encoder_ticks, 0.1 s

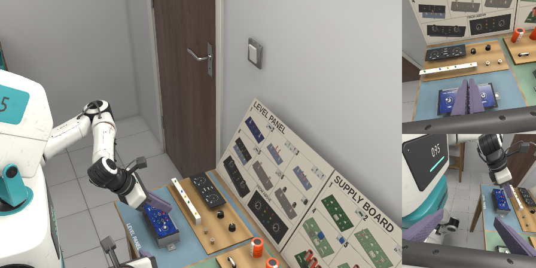R joints 32 49 5 139 -60 95 -18, 264 -126 179, -4 79 -61, 100 5 0, 128. L joints 93 32 -86 132 -123 102 100, 452 104 92, 64 6 -77, 9 -100 0, 4. Torso joints 253. Camera 242 -866 1056, 26 77 -58, 94 -33 -2
2408,2603,2110,3624,1367,3133,1849,128,3111,2410,1074,3551,653,3208,3191,4,253

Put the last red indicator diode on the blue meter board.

2407,2603,2110,3625,1367,3133,1848,128,3118,2409,1058,3551,655,3198,3200,6,253
